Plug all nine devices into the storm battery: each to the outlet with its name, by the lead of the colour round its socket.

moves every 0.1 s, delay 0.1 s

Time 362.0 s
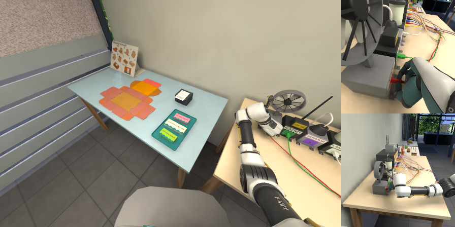C547 R641642347534586537573500432000t514535606i519556608m507545562r490543556l478542551e573617274

Rt503496500i499506499m500499507r500497507
Rt503495501i499507500m499500506r500498508l501499506
Rt502494501i498507501m499500506r500499505l500499504
Rt501497500i500503500
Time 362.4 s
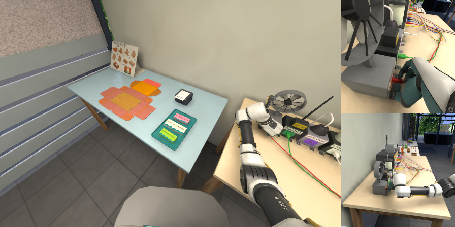C548 R641642347534586537573500432006t517532607i518562607m506544570r490540564l479539557e573617274

R499498499t500499500m500500502r500500502l500500502
Rt500501500i500499500m500500501
Rr500501502
R499498498r500501501
R498496497
R496493495
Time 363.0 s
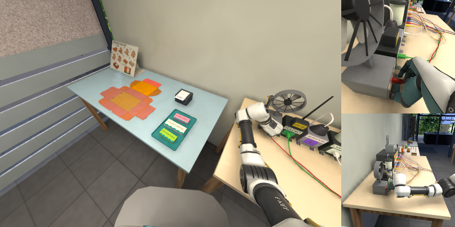C548 R641642346534586537573500432008t518530607i518564608m506543574r490540567l478539560e573617274

R493487491
R490482486r500500499
R488478483
R487479483
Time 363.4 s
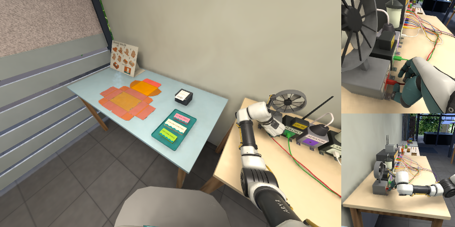C548 R638637343534586537573500432008t518531607i518564608m506543574r490541566l478539560e574619271

R491485488
hold
hold
hold
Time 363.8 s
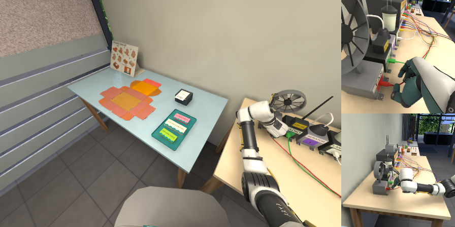C548 R636633339534586537573500432008t518531607i518564608m506543574r490541566l478539560e574621268

R499498499
R497497497500499500500
R490492490500496500500
R482488484500492500500
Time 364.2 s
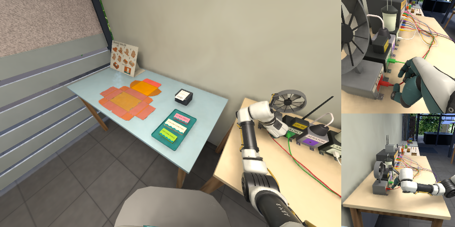C548 R635633339534586537574500433008t518531607i518564608m506543574r490541566l478539560e574621268

R476489483500487500500
R475494488500482500500
R475498492500479500500
R476499495500478500500
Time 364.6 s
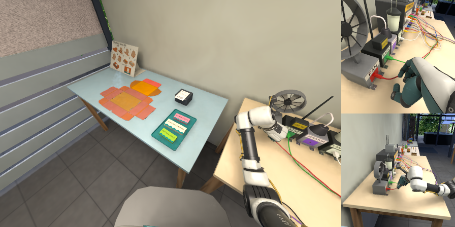C548 R627630334526586543585500448008t518531607i518564608m506543574r490541566l478539560e574625259

R478500496500479500500
R480500497500479500500
R481500497499479500500
R481500497499479500500
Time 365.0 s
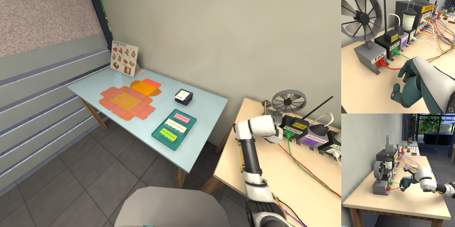C548 R618631333513587548597500474008t518531607i518564608m506543574r490541566l478539560e574629249

R482500498500479501500
R482500498500478501500
R483500498500478500500
R483500498500478500500
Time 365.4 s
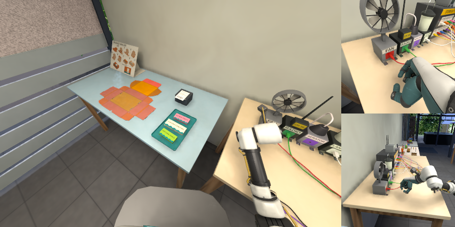C548 R611631332499587549600500502008t518531607i518564608m506543574r490541566l478539560e578630239

R483500499500479500500
R484499499500479500500
R484500499500479500500
R484500499500479500500
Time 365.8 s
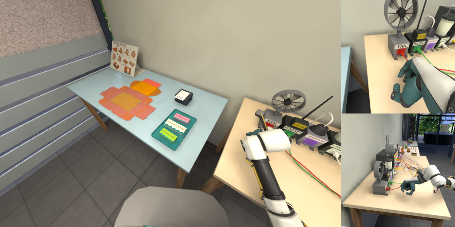C547 R604632332486587547595500530008t518531607i518564608m506543574r490541566l478539560e585626230

R484501499500479500500
R484500500500478500500
R484500500500478500500
R483500500500478500500
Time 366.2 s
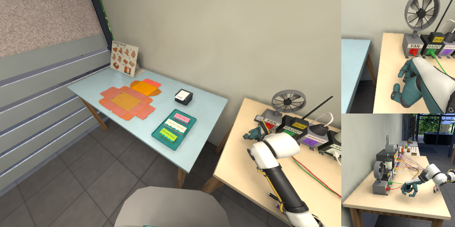C547 R598633331473587540583500556008t518531607i518564608m506543574r490541566l478539560e596618222

R483500500500479500500
R483500500499479500500
R483500500500479500500
R483501501500479500500
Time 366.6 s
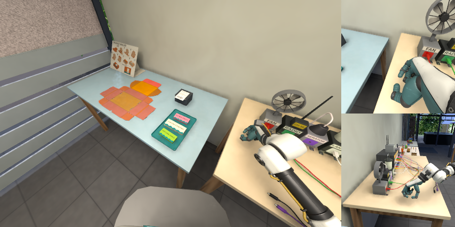C547 R592633331463588531564500577008t518531607i518564608m506543574r490541566l478539560e606607218

R483501501500479500500
R482500501500479500500
R482500500500479500500
R481500500500478500500
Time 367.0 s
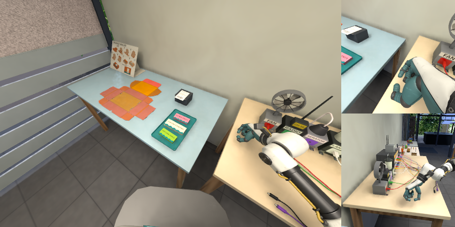C547 R585634330456588519540500592008t518531607i518564608m506543574r490541566l478539560e610601218

R480501501500478499500
R479501501500478499500
R478501501500479500500
R478500500500479500500
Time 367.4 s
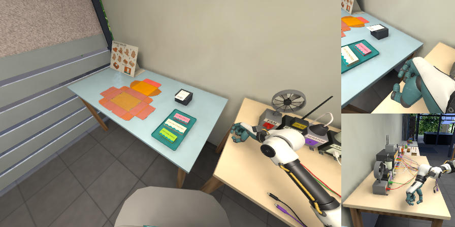C547 R578635330453588506512500599008t518531607i518564608m506543574r490541566l478539560e609604223

R476501499500479500500
R474501499500478499500
R471502499500478499500
R471502500500480499500
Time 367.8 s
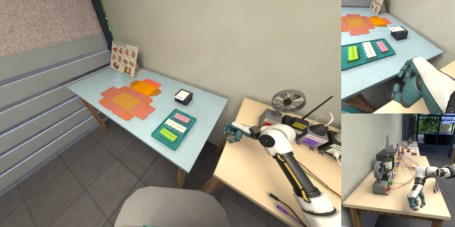C547 R569636329454588493484500599008t518531607i518564608m506543574r490541566l478539560e603612230

R479501500500487500500
R490499499
hold
hold
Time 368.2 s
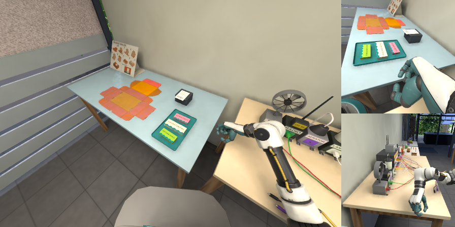C548 R562636329455588486469500595008t518531607i518564608m506543574r490541566l478539560e595619236

hold
B499499496
B496497486
B491494472
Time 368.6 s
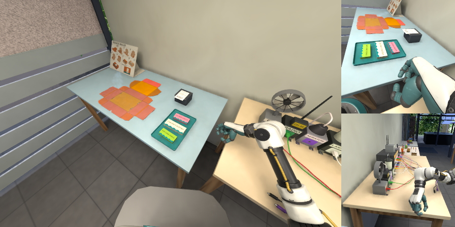C548 R562637329455588486469500595008t518531607i518564608m506543574r490541566l478539560e595619237

B485491457
R500498497 B480488444
B477486433
B475485427
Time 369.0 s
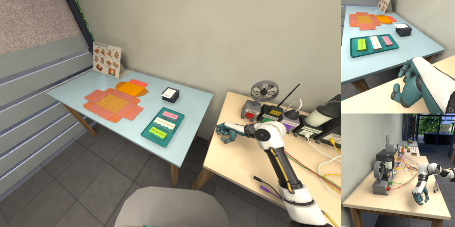C548 R563637328455588486469500595008t518531607i518564608m506543574r490541566l478539560e595618239

B473484423
B473484423
B475485426
B477486432
